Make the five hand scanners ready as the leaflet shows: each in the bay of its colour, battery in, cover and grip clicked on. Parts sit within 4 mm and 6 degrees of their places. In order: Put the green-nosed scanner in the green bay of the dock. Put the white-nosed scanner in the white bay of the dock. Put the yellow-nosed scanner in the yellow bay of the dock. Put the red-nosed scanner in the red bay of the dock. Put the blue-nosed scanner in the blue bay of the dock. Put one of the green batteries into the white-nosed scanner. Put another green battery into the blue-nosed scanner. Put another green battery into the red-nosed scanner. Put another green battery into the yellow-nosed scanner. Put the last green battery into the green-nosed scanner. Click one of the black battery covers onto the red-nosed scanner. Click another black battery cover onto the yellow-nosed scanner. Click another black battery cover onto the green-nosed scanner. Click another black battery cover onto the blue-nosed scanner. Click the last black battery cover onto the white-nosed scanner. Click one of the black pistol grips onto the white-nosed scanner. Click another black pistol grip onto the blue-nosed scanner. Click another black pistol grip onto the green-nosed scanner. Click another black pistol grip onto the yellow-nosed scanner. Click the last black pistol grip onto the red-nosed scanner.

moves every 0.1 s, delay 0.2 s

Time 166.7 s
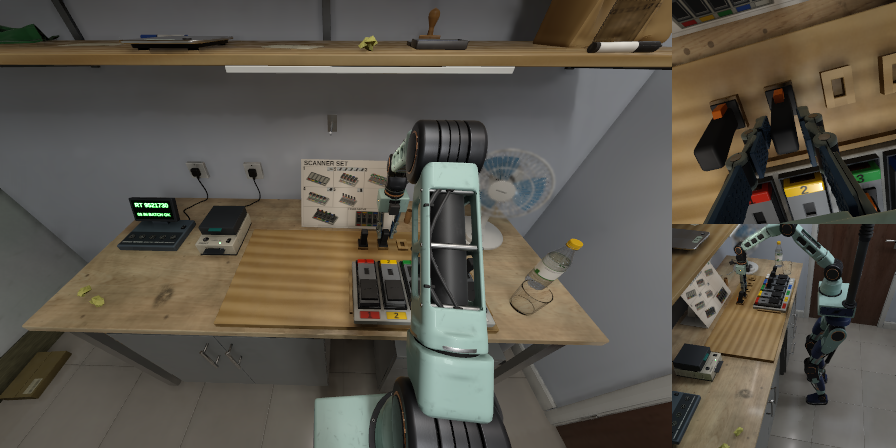C541 R546648407500600500600500499028e537534331

hold
R500498500
R500485500
R500473497
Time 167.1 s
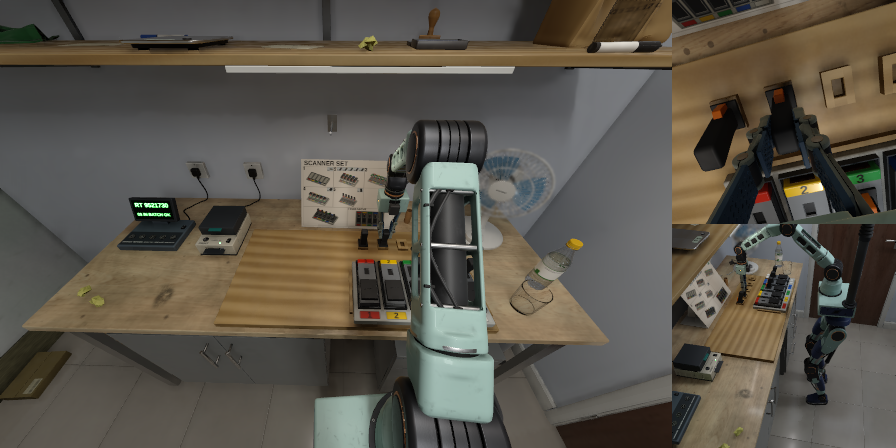C541 R546648407500600500600500499023e537534331

R499474485
R499482472
R499485463
R500485459
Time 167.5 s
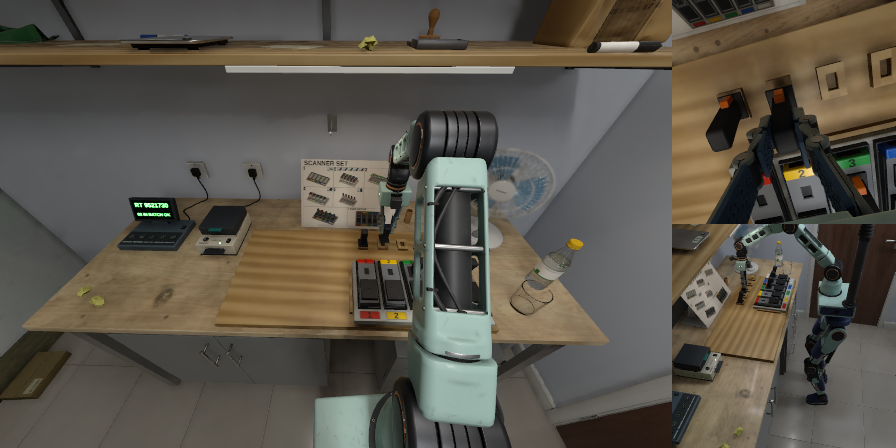C541 R545640404500600500600500499023e536529326

R499488457
R499493457
R499496456
R499497458
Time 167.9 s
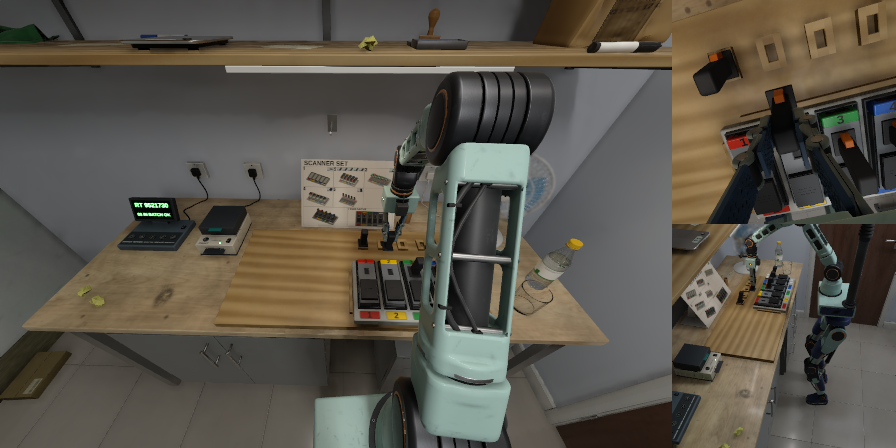C541 R545634387500600501600500499023e536517313

R499498464499501500500
R499499473
R500500485
R500500495
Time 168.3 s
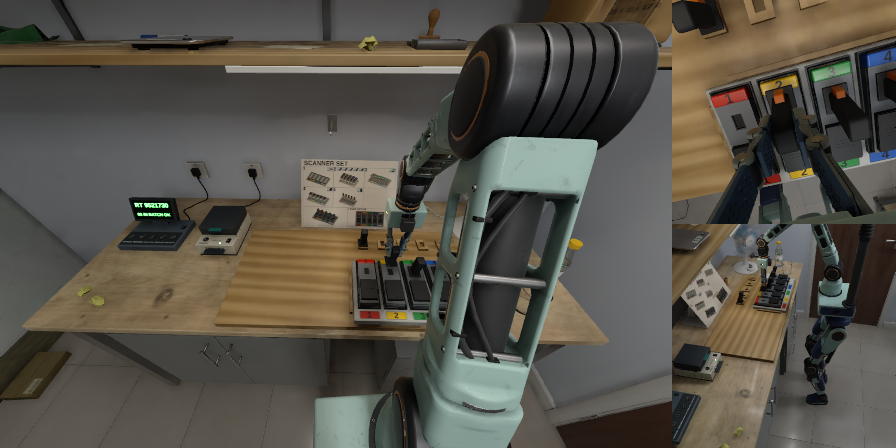C541 R545632370500600501600500498023e535509300

R500500500
hold
R500500500
R500506501
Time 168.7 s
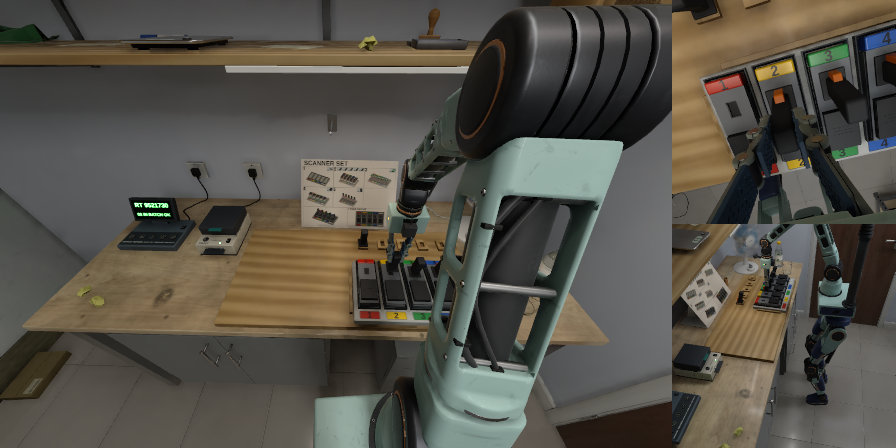C541 R545632366500600500600500498023e535508297

R500512501
R500512501
R500509500
R500506500
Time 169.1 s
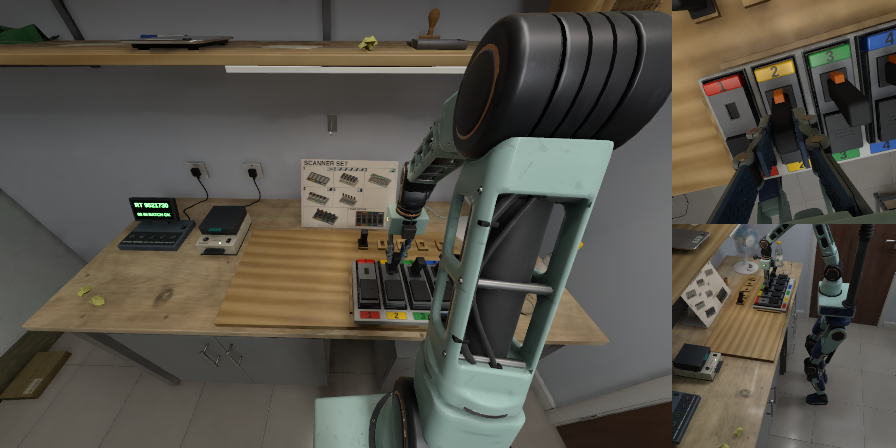C541 R545635366500600500600500498023e535509299

R500506500
R500508500
R500509500
R500512500
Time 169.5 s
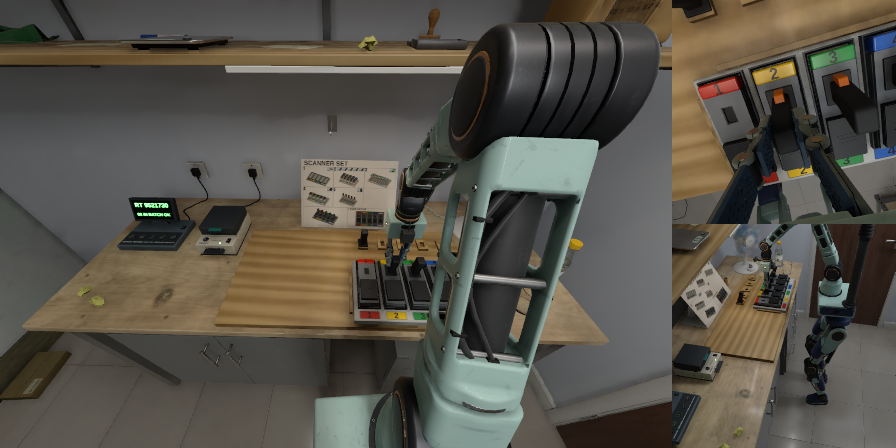C541 R545638366500600500600500498023e535510301

R500515500
R500516500
hold
hold
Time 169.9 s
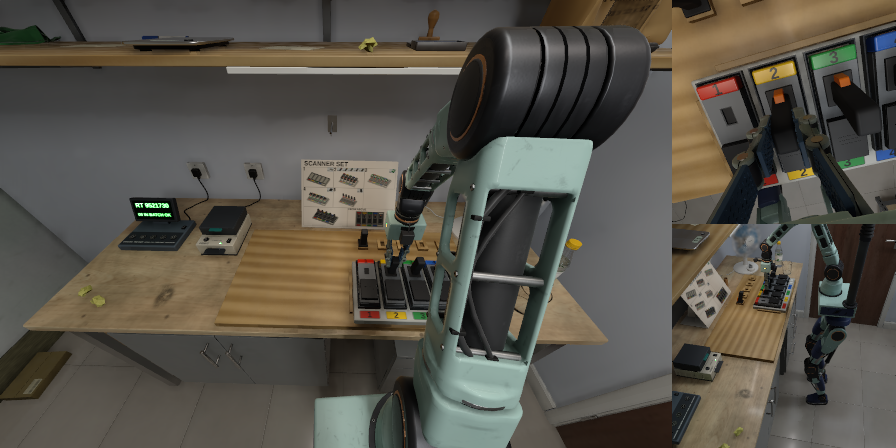C541 R545639367500600501600500498023e535510303

R500505500
R500497500
R500495500
R500495500
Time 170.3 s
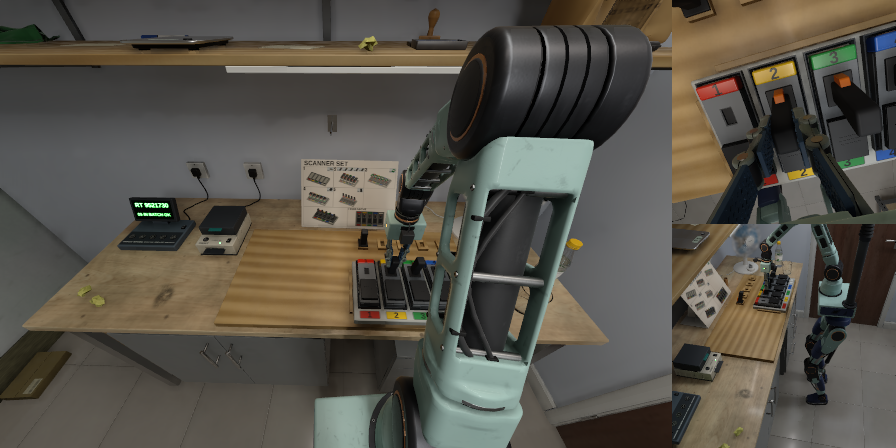C541 R545639366500600500600500498022e535510301

hold
hold
R500501500
R500504500500500500510
hold
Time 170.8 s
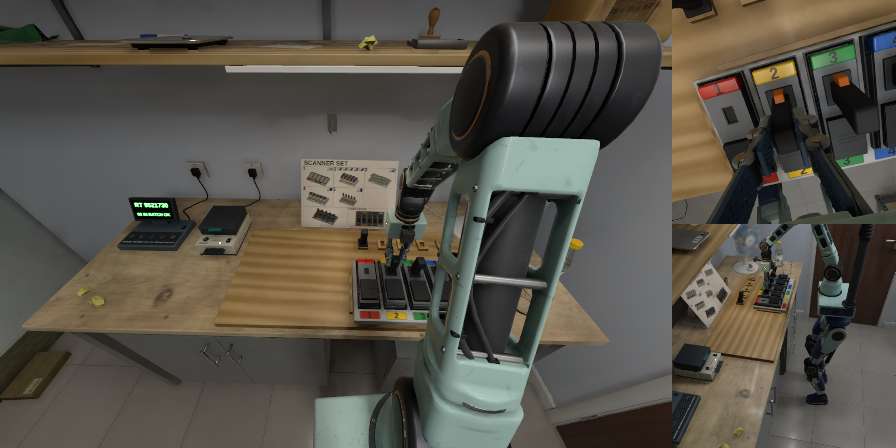C541 R545638366500600500600500498023e535510300

hold
R500500500
hold
hold
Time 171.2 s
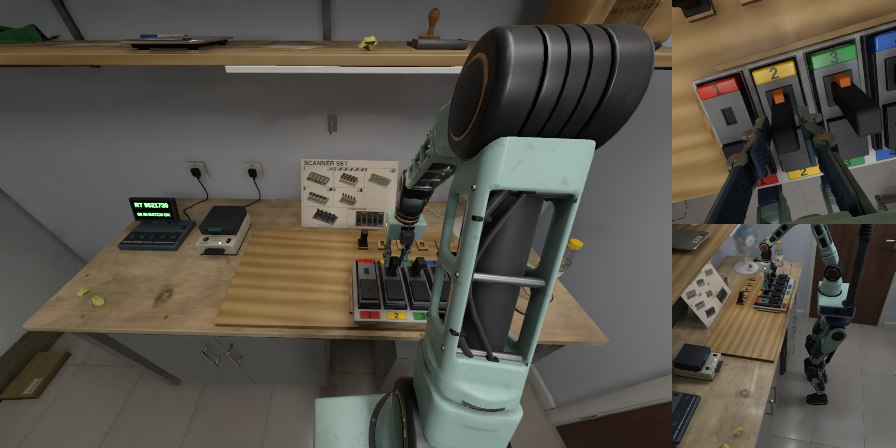C541 R545639366500600500600500498033e535510301

R500480500
R499462502500500500505
R493465513
R487482528
R483497539
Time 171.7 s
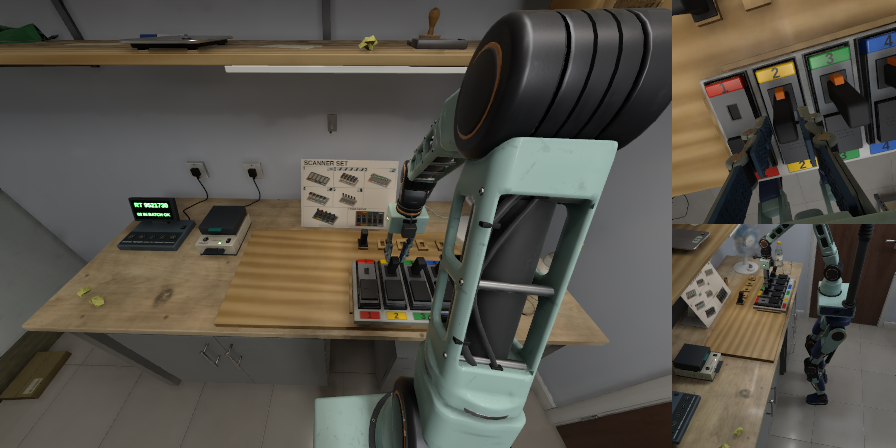C541 R545631366500600501600500498033e534508296

R481505543499499500500
R479511544
R480514543
R480515543
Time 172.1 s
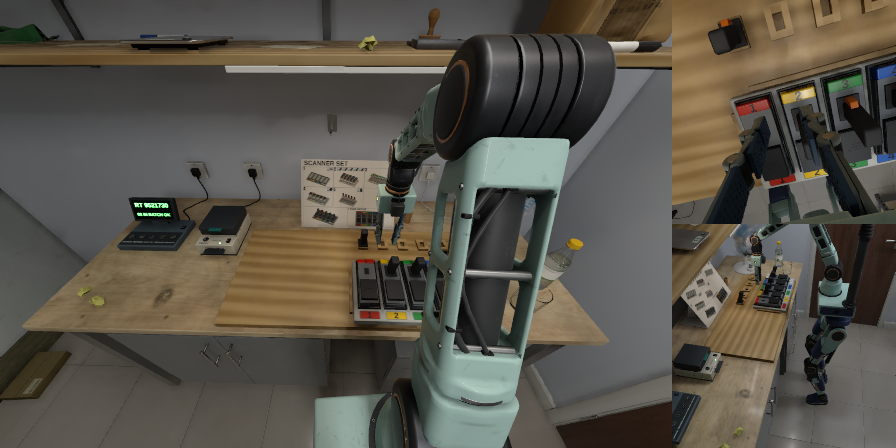C541 R538627381500600499600500499038e533512306

R481514542
R484514536
R489512526
R494506513
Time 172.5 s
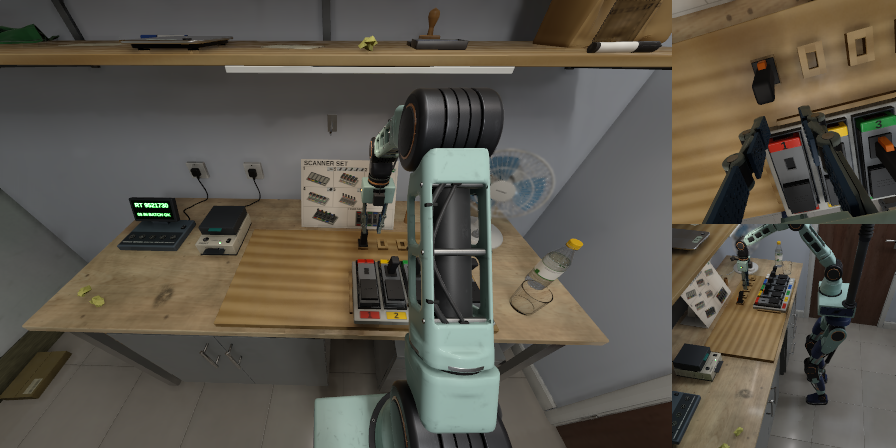C541 R529633400500600499600500499038e529524322

R498502504
hold
hold
R500510500
